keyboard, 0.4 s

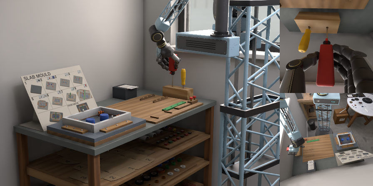R 206 469 2798, 40 78 49, -77 -1 64, 36, tips 0 -30 175, 30 27 178, 0 29 178, -30 25 178. Base. Camera 1543, 0 23 97, 100 1 0

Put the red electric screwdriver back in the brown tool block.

> f23 x15
